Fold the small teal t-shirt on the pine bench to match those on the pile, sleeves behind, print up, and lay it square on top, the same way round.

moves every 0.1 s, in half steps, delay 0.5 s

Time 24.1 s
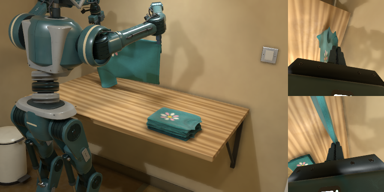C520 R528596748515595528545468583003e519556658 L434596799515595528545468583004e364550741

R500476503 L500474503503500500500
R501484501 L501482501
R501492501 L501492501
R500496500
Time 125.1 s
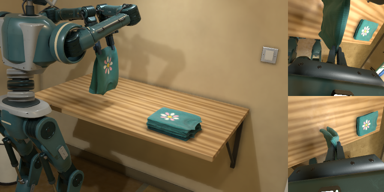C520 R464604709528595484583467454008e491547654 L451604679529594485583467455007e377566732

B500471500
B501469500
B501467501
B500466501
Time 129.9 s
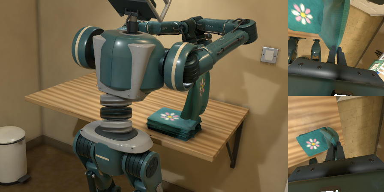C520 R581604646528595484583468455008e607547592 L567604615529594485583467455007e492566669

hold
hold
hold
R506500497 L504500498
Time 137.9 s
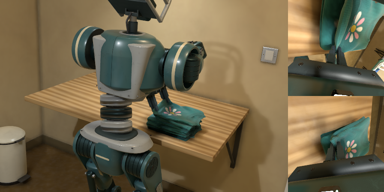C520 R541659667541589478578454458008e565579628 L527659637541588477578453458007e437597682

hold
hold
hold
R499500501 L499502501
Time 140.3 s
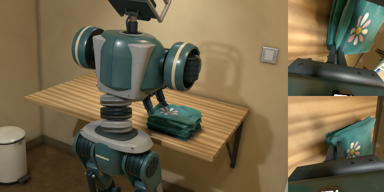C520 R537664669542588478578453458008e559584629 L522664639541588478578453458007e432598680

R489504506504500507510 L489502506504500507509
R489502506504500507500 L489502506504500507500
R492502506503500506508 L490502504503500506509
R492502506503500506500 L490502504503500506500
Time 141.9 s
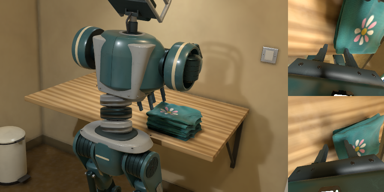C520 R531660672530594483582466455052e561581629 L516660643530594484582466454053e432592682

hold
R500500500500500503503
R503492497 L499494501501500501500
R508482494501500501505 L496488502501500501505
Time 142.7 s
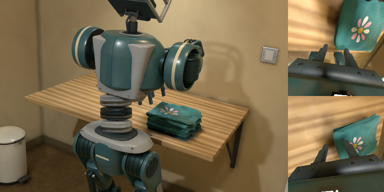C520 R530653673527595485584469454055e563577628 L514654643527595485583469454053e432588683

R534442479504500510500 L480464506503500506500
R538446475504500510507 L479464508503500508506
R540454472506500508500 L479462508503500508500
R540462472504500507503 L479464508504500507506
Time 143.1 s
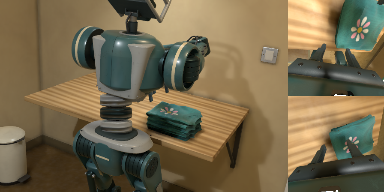C520 R534645671523597487585474454066e572571626 L513648644524596487584472454062e431585683

R543466469502500507500 L475468509504500507500
R543468467502500507504e553478456 L473470510503500508504
R544470462503500506500e550476454 L473472510503500508500
R546472461502500504503 L473472510504500507505
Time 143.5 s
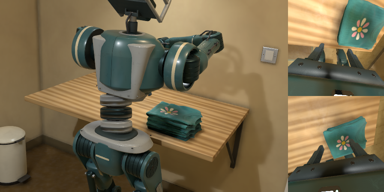C520 R541634666516598492586482453082e585564619 L508641646520598490586478453074e429580683

R547474459502500504500 L471474511503500506500
R549474455502500504504 L469474512503500506504
R548476452502500504500 L468476513503500506500
R548478449503500506504 L466476512504500507505
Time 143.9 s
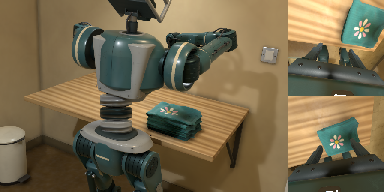C520 R551627659511599494587487452089e597559609 L503634648514599492587484453084e426575682

R551480447503500506500 L466478512503500508500e474480489
R553482445502500504503 L465478513503500508504
R554484441502500504500 L462480514503500506500
R552488439502500504503 L459482514503500506504
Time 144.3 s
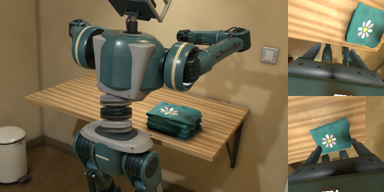C520 R561621650508600496587491452096e607557597 L496629651511599495587488452093e420572680

R552490439502500504500 L462484514503498506500
R550494445502500504500 L465486513503500506500
R544496451502500504500 L469490512503500506500
R537498458500500503504 L472492509503500506504
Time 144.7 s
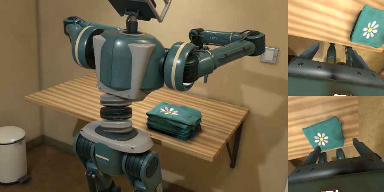C520 R572617638504600498588496452103e617557580 L489624653506600497588494452102e414569677

R528498468e506504453 L479494508502500504500
R519500477 L486496506
R510500487500500500500 L492498503
hold
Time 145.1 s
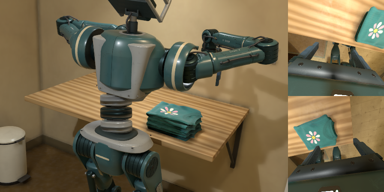C520 R582616626500600500588500452106e623561563 L481621656502600500588498452106e407569673

hold
hold
hold
hold
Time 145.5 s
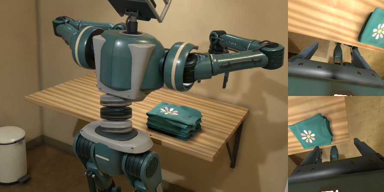C520 R586616621500600500588500452110e623562556 L478620657500600500588500452110e404569671

hold
hold
hold
hold
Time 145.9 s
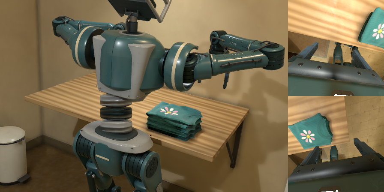C520 R587615621500600500588500452110e623562555 L478620657500600500588500452110e404569671

hold
hold
hold
hold
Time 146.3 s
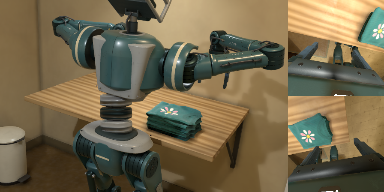C520 R587615621500600500588500452110e623562555 L478620657500600500588500452110e404569671

done
